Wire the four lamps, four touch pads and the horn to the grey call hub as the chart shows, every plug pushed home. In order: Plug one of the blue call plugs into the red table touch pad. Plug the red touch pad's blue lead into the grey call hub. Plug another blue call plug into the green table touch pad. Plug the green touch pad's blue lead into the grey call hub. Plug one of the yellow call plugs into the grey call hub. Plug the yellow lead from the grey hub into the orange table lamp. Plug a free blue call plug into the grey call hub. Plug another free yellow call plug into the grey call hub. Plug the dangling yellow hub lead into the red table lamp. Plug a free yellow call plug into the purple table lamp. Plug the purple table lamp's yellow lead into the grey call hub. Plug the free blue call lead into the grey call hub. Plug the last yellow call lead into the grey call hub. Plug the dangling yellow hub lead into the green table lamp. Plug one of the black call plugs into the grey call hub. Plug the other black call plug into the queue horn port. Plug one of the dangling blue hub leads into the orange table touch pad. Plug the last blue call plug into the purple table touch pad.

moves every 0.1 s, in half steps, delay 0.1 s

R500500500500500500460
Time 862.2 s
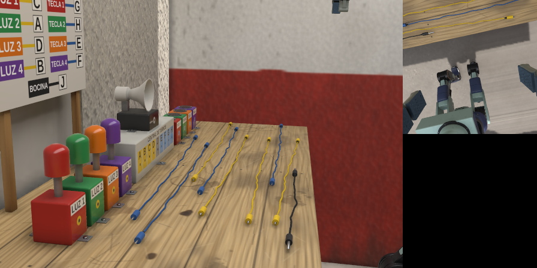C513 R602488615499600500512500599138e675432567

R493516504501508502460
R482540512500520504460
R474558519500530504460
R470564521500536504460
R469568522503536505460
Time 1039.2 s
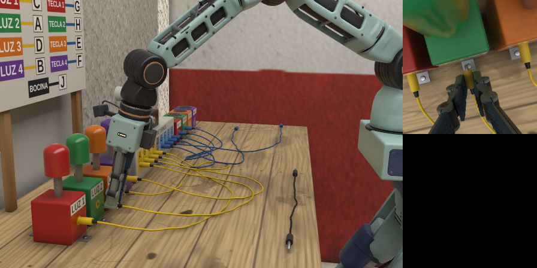C513 R454588484474597505519500598012e540476513

R484500504
R481498503
R479498503
R475498505
R477498504
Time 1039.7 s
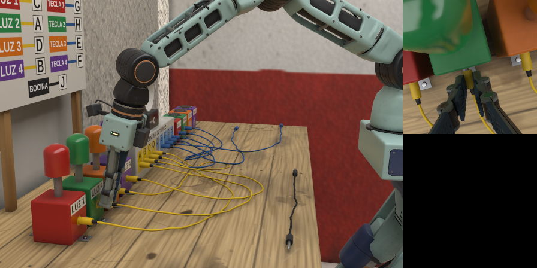C513 R452588484476597505519499598012e539479513

R480498504498498505500
R492498502
R498498501
R502498499
R504498498
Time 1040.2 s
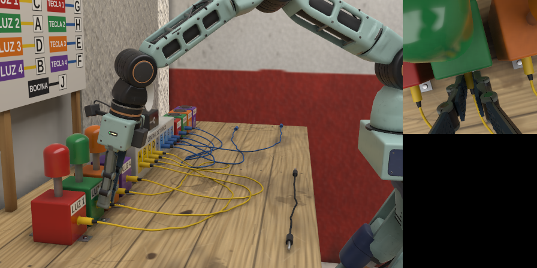C513 R451588484475597504518500598012e539479514

hold
hold
R504498498500500500517
hold
hold
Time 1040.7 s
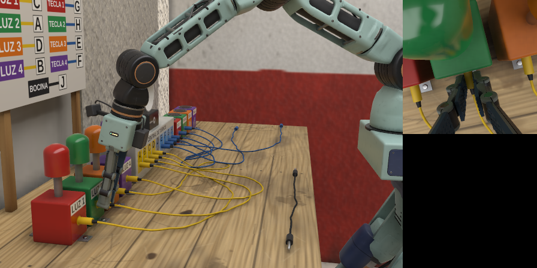C513 R451588484474597504518500598015e539478513

R500500500
hold
hold
R504486500
R515460499
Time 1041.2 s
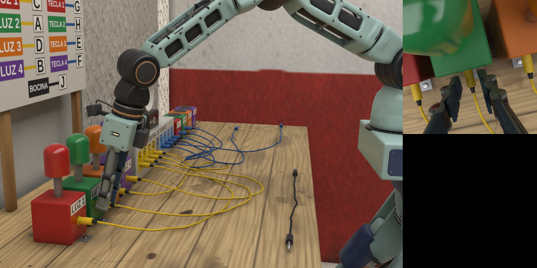C513 R452587484474597504518500598029e540477513

R529442495500492500500
R544440492502478499500
R556452490502466499500
R567468489499464498500
R572480486499464498500e538454536
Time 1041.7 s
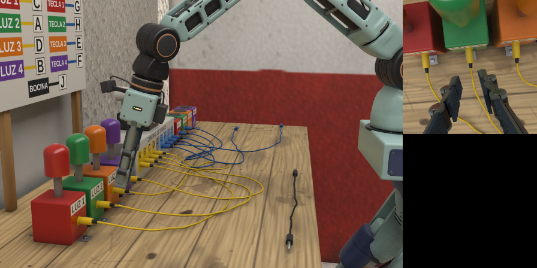C513 R464574482474596499497500600029e549463519

R576490486499462498500
R576496486499462498500
R575500484499464498500
R575502484500464500500
R575502484502464499500
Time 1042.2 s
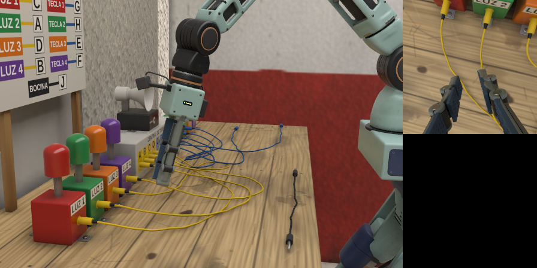C513 R485573478475596490463500593029e559453525

R576502486501462497500
R576502486499462498500
R574502485499464498500
R575502484499464498500
R575504484499464498500
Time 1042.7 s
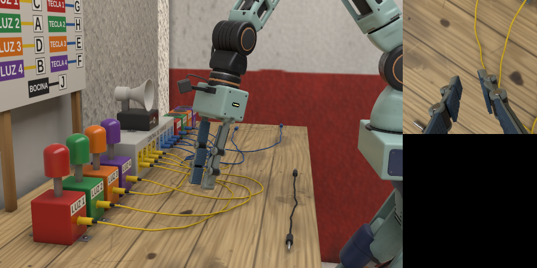C513 R505573473480596483434500575029e567447530

R575504484499462498500
R577504483501462497500
R574502485502464499500e513494520
R574506485500464500500e511496519
R574510485499464498500
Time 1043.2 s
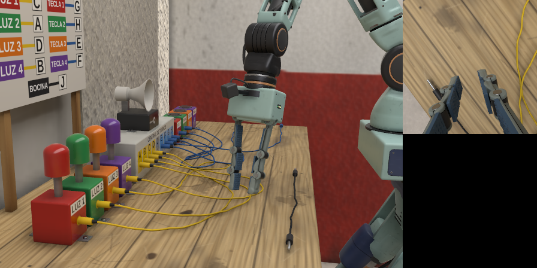C513 R524574469486597478414499551029e571445533

R571518484499464498500
R567526486499464498500
R561532487499468498500
R549534489499478498500
R532528492500488500500
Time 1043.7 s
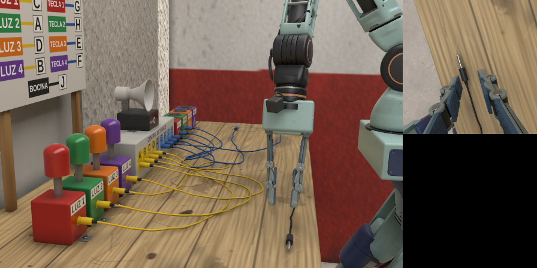C513 R541581466494597475402500522029e571445534

R514512497500494500500
hold
hold
hold
R497524495500502500500
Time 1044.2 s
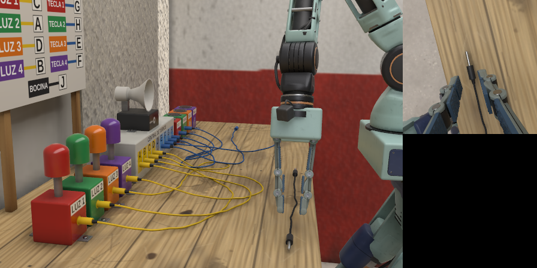C513 R544583465495597474402500518029e569446532

R496548493500504500500
R496554493502504499500
R498546496
R500534500500502500500
R500524500
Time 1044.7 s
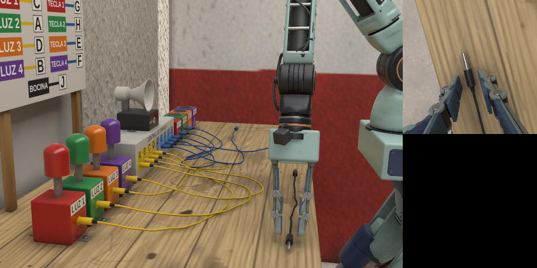C513 R543595464495597475402500520029e563450522

hold
R500504500
R500500500
hold
hold
R500500500500500500470
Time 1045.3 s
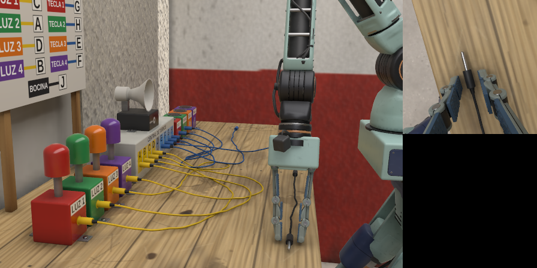C513 R544597464495597475402500521029e562451518

hold
hold
hold
hold
hold
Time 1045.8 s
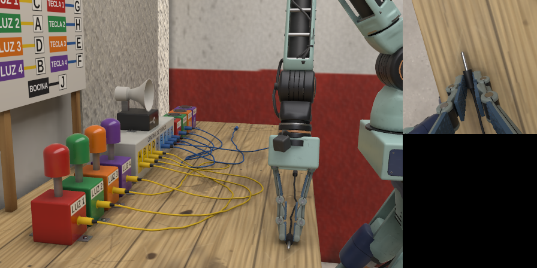C513 R544597464495597475402500521013e562451518

hold
hold
R497478504
R494454510500504500500
R488436527500514500500
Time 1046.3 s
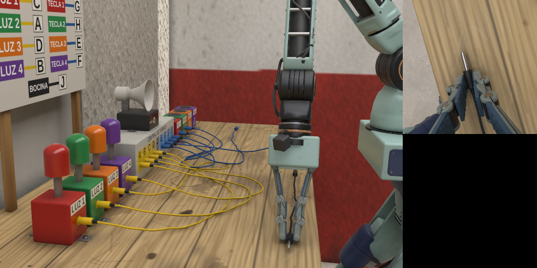C513 R543593464495597475402500521012e564449524

R481432545500522500500
R476434564500528500500
R469444576499530498500
R464462584499530498500
R460478590500532500500
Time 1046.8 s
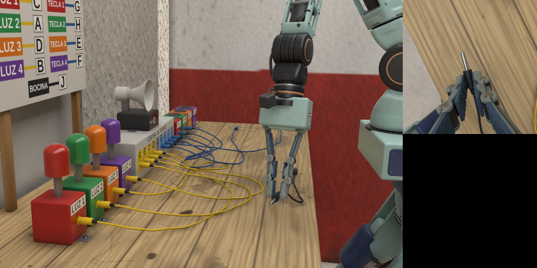C513 R538578477489597476408500540012e578442538

R461490592500532500500
R461496595500532500500
R461500595502530499500e518504533
R461502595503532501500e514504529
R460502593503532501500e511504524
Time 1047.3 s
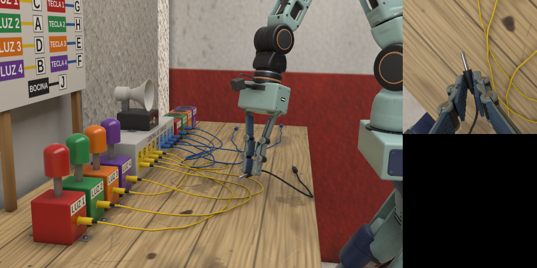C513 R526575505483597480426501567012e587441552

R460502593501530502500e507504521
R458500594500530500500e505506522
R461500595500532500500e503508521
R459502596503532501500e500510521
R460502593503532501500e494512519
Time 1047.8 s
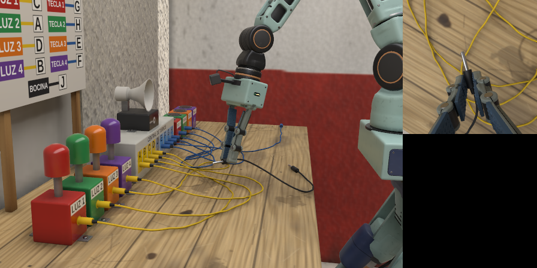C513 R515575531478597486449501586012e588444559

R460502593502532499500e492512518
R460502593500530500500
R459502596501530502500
R461502595503532501500
R460500593503532501500
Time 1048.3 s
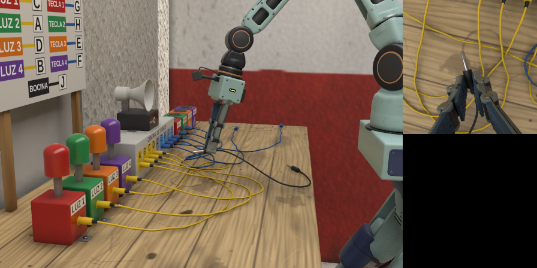C513 R505576557475597493475501597012e585448565

R458500594503532501500
R458502594500530500500
R457506592500530500500
R456512590503532501500
R456522581503530501500
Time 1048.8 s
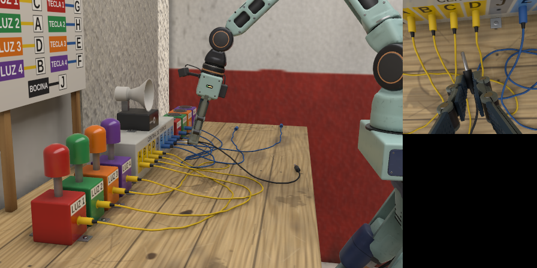C513 R493577582475597500504501600012e578456571

R460538556503522501500e461542521
R463550529501512502500e461542517
R467536511e467532507
R468518504501502502500e474524503
R480506502
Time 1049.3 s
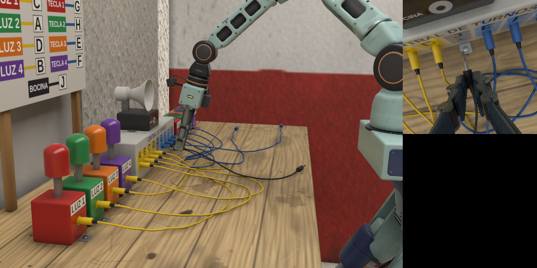C513 R483586593475597504518500598012e569466575

hold
R500500500
hold
hold
R501500502
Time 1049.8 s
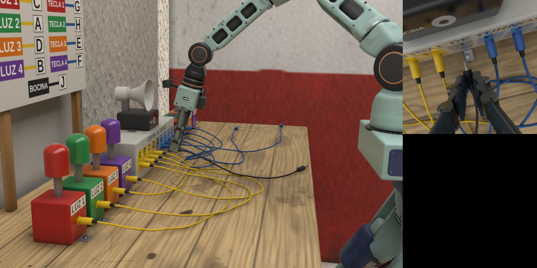C513 R481586593474597505519500598012e568466575

R503502505
R500502504
R495500503
R489500501
R486500503
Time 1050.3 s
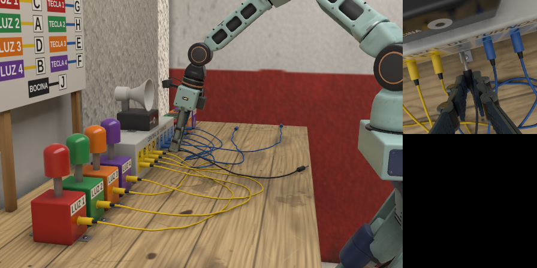C513 R481587594474597504519500598012e568467576

R484500504
R481500503
R478498505
R478500505
R475500505
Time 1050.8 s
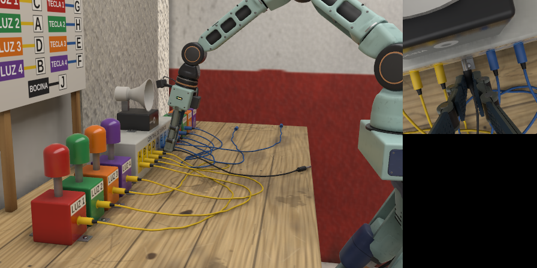C513 R476587595475597504518501598012e565471576

R473500505
R472498506
R467498507
R475496505
hold
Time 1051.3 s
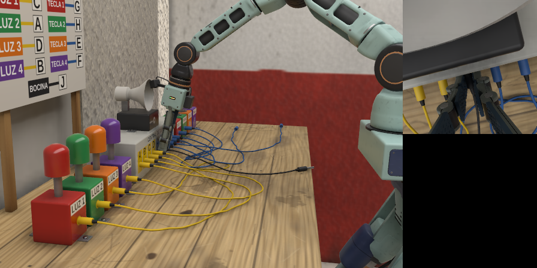C513 R473587596477597504518500598012e562474576

R492498502
R498498501
R503498501
R503498501
hold
